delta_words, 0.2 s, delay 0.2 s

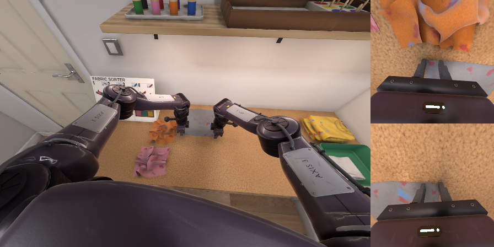R 201 717 429, 1 100 3, -8 3 -100, 34. L -23 716 450, -1 100 3, 8 -3 100, 32. Base. Camera 730, 0 81 59, 100 0 0

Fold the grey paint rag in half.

R down 2 tipaway 0 L down 3 away 1 tipright 1 open 3
